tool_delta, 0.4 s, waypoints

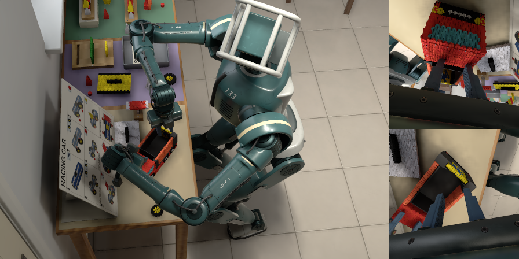R -60 1542 963, 0 100 0, 92 0 40, 34. L -148 1568 868, 31 82 48, -85 0 53, 34. Base. Camera 1673, 3 85 53, 100 -3 0

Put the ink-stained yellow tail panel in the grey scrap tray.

R520509501500500449500 L503499505501500499501
